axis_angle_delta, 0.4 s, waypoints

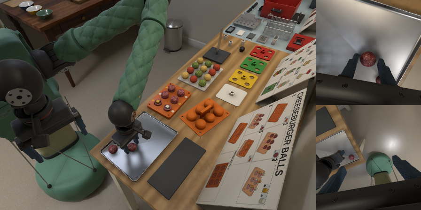R 637 77 1139, 0 0 -100, 0 -100 0, 110. L 617 267 879, 0 0 -100, 20 -98 0, 45. Base. Camera 1010 108 1579, -52 41 -75, 65 76 -4

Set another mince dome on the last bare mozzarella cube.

right position: 0.0 0.0 0.0; rotation: 0.35 0.94 0.02 0.1
left position: 0.0 0.0 -0.1; gripper: 3.2
base: 0.0 0.0 0.0
